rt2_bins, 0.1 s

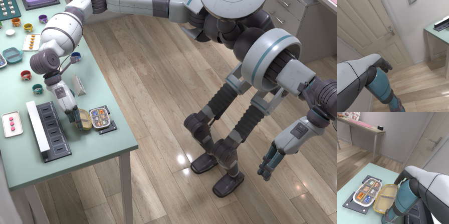R 747 -191 856, -21 7 -98, 30 96 0, 71, tips 22 -6 154, 21 116 155, 9 54 83. L 421 512 1088, 0 0 -100, -100 0 0, 119, tips 21 14 152, 30 -130 154, 6 -130 154. Base. Camera 1146 822 2066, -44 -50 -74, -79 62 4

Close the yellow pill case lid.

0 126 129 131 124 114 128 137 128 128 128 128 128 128 128 128 128 128 128 128 128 128 128 0 128 128 128 128 128 128 128 128 128 128 128 128
